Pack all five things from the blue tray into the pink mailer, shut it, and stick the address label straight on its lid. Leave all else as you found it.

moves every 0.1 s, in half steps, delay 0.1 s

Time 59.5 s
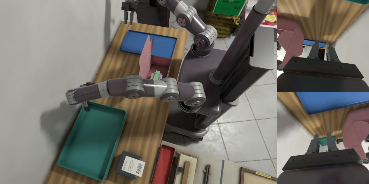C565 R458708473482579441596500471028e521656464 L421708351518579559404500529028e479656323

R502452499e498458501 L502452499e496460501
R502454499e498458501 L502454499e498458501
R502460499e498460501 L504462499e496460501
R502472499e498468501 L504472499e496468501
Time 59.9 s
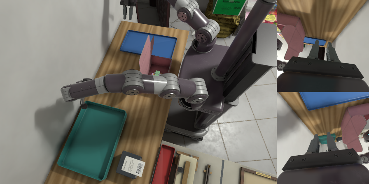C565 R458698473482579441596500471028e522646464 L421698351518579559404500529028e478646323

R504486499 L502484499e498486501
Le498502501
hold
hold
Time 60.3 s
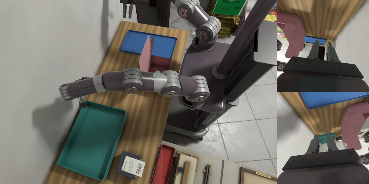C565 R458696473482579441596500471028e521642464 L420696351518579559404500529028e478642323

hold
hold
B496500500
B486500500
B472500499
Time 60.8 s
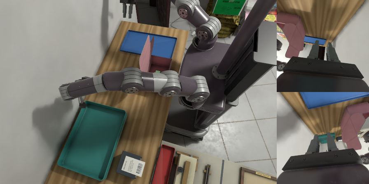C565 R458696473482579441596500471028e522642464 L421696351518579559404500529028e479642323

B459500499
B449499498
L510494499 B442499498
B438499498
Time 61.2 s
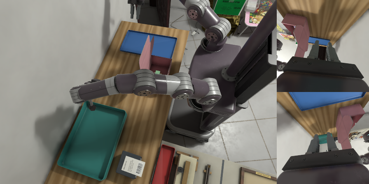C565 R474695468482579441596500471028e538640460 L436695347518579559404500529028e495641318

B438500499
R499498498 B442500499
B450500499
B460499499
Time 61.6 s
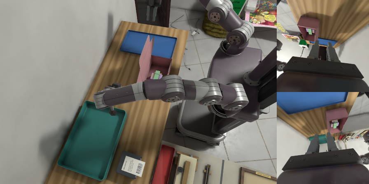C565 R500695461482579441596500470028e563642452 L462695340518579559405500530028e519642311

B473499499
B487500499
hold
hold
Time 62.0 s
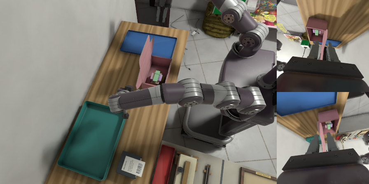C565 R513695458481579441595500470028e575642449 L474695337518579559405499530028e531642308

hold
hold
hold
hold
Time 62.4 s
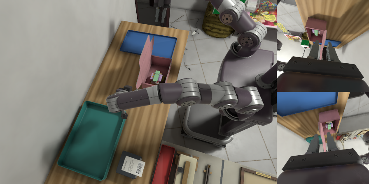C565 R511696458482579441595500470028e575642449 L473696337519579559405500530028e531642308

hold
hold
hold
R488514485 L502514523
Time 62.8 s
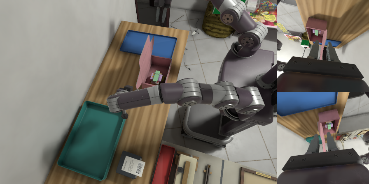C565 R512696458482579441595500470028e575642449 L473696337518579559405500530028e531642308

R474530469 L501532546500498500500
R459546457 L500550566500496500500
R455554450 L500556572
R466554451 L504556564
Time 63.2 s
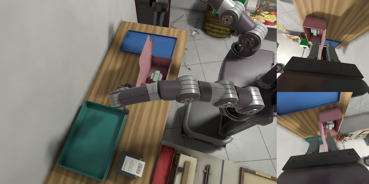C565 R506702452482579441595499470028e571645447 L473702346518579559404500529028e530643312

R480550456 L510552552501498502500
R489542464 L513542536
R494532472501502502472 L511532526500498500472
R498518484 L507516514500500500500
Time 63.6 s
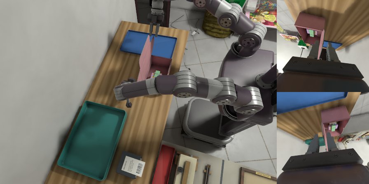C565 R500713443482579441595500470028e567648443 L474714357517579559404500528028e529645318

hold
L503502501
R501502497500502500500 L503502501500498500500
R508502493500514500500 L509502501500486500500
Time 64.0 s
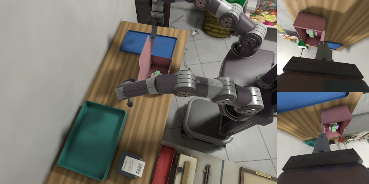C565 R500715442481579441595500469002e567648442 L475716359517579559404500528002e529646319

R515502488500528500500 L517502500500472500500
R524502483500540500500 L528502501500462500500
R527502480500546500500 L532502501500456500500
R526502476499550498500 L534502505500452500500
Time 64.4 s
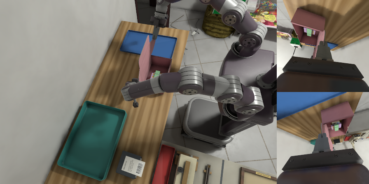C565 R502715441470578446588501453002e572638440 L477716358506578562401499510002e534638318

R523502475499550498500 L535500509499452498500
R522502473500550500500 L536502511499452498500
R522502471500548500500 L536502513500454500500
R521502469501546502500 L537502515501454502500
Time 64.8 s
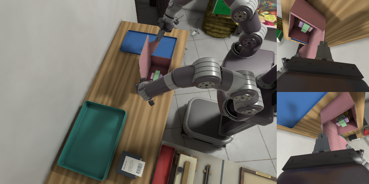C565 R507715436451578461564501423002e580625433 L483716359482578560404499472002e546625319

R520502467499546504500 L536504517501454504500
R522504465498546507500 L536504519505456507500
R521506463500544511500 L536506519505456509500
R519508464500542511500 L535508520508458510500
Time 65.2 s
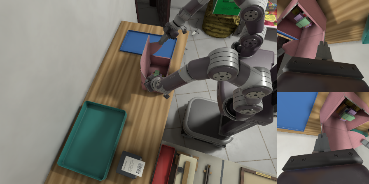C565 R511716431437576482531503405002e587618423 L490716362458576550421497439002e558620323

R517508464500540513500e521510452 L532508518508460510500e537516508
R513508470500534511500 L527508516508466510500
R507508476498526507500 L521508516506474506500
R503504480496522508500 L517506517506478506500
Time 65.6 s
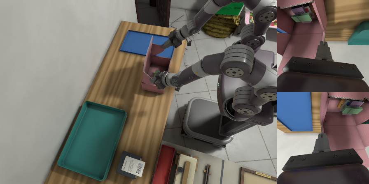C565 R515718424428570504499504400002e592619413 L496718365439570538444496417002e570623327

R505504479496522508500 L517506519508478506500
R505508473498530511500 L521510522512472509500
R506514470498536518500 L524516521514466514500
R512524474502526529500 L526526514515472524500
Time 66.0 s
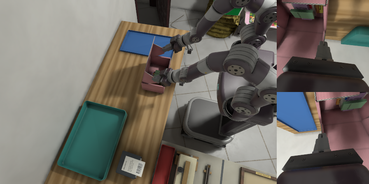C565 R515719420425564518477501403002e591622407 L499720368428564528463498407002e574626331

R519534481508514540500 L527536505516486534500
R521540486512504545500 L525544500517496543500
R520542491514500546500 L524546496515500543500
R516536492513498538500 L518538496513502536500
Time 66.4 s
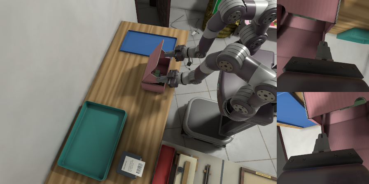C565 R519727416415541532463496407002e582636399 L504727369411540522477503403002e573639340

R513526493510498528500 L514528497509502526500
R509512495508498516500e494548494 L511516500505502515500e476540530
R503502497e502518499 Le480512522
Re502500499
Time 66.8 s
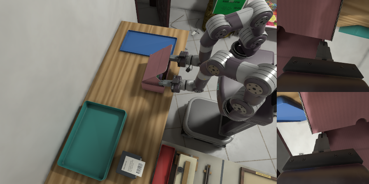C565 R522733415408520534464495407002e576653395 L507733368405519525476505403002e569654347

hold
R499496496500498500520
hold
hold
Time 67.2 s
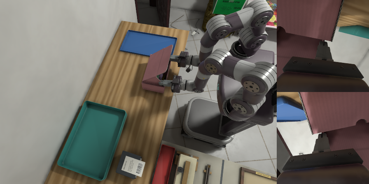C565 R522733415408520533465495407010e577653396 L507733368405519524476505403002e569654348

R500496500503500501500 L502500499
R504496499504496499500
R518494491510480492500
R534490488518462485500
